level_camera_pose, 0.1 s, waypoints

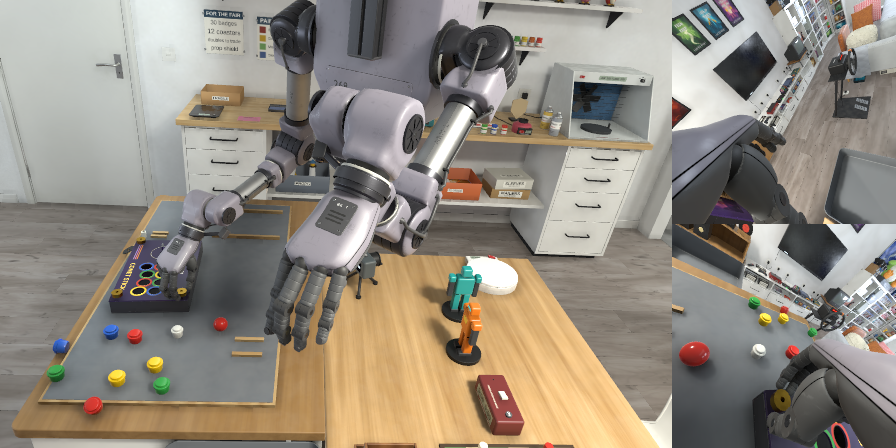R -339 774 1000, -1 100 1, -49 0 -87, 30, tips 15 25 124, 22 69 125, 5 69 125, -11 40 65, -27 38 59. L -4 361 456, 0 100 0, 58 0 82, 96, tips 15 12 123, 26 -105 124, 5 -106 125, -16 -106 122, -40 -102 103. Base. Camera 1723, 3 48 87, 100 -7 0
R415693500499600501451500413030t500500500i500500500m500500500r500500500l500500500 L499590364500600500558500582096t500500500i500500500m500500500r500500500l500500500 B500500500

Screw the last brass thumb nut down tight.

R415693500500600500495500400029t500499500i500499500l500500501
